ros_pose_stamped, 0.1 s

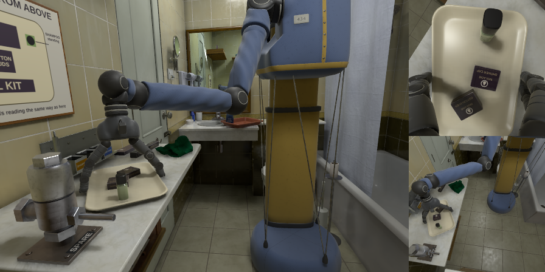R 809 -694 14, 16 8 -98, 52 -85 1, 152, tips 0 -102 170, 15 100 171, -15 101 171. Base. Camera 1367 -398 254, -97 -12 -21, -11 99 -4
pose: {position: {x: 0.8092, y: -0.6942, z: 0.0143}, orientation: {x: -0.959, y: -0.269, z: -0.088, w: 0.017}}
gripper: {position: 0.1523}
thumb: {thumb_x: 0.0000, thumb_y: -0.1020, thumb_z: 0.1697}
index: {index_x: 0.0152, index_y: 0.0999, index_z: 0.1710}
middle: {middle_x: -0.0152, middle_y: 0.1011, middle_z: 0.1706}
base: {forward: 0.0000, left: 0.0000, turn_left: 0.000}

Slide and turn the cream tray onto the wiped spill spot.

pose: {position: {x: 0.7847, y: -0.6964, z: 0.0123}, orientation: {x: -0.978, y: -0.189, z: -0.088, w: 0.010}}
thumb: {thumb_x: 0.0000, thumb_y: -0.0921, thumb_z: 0.1745}
index: {index_x: 0.0152, index_y: 0.0933, index_z: 0.1739}
middle: {middle_x: -0.0152, middle_y: 0.0925, middle_z: 0.1744}
